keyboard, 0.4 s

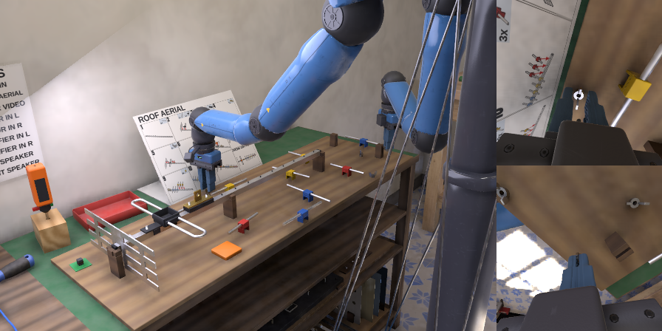R 468 585 1546, 0 100 0, -23 0 97, 2. L -157 630 1361, 0 100 0, 80 0 -60, 20. Base. Camera 666, -2 38 92, 100 4 0

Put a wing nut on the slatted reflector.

R> x2 L> x17
